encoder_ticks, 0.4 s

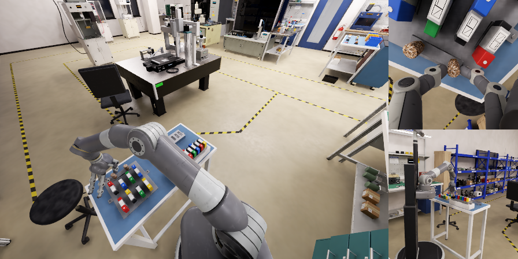R joints -43 61 28 63 -48 73 -104, 444 592 52, 0 0 -100, -90 43 0, 21, tips 0 -23 176, 30 124 158, 0 22 179, -30 124 158. Torso joints 796. Base. Camera 20 145 810, 69 -10 -72, -14 -99 0
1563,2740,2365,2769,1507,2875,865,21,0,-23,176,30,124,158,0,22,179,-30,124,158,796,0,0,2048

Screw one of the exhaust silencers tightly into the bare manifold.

1564,2725,2366,2770,1508,2891,856,4,0,-5,169,30,112,167,0,-5,166,-30,112,167,796,0,0,2048
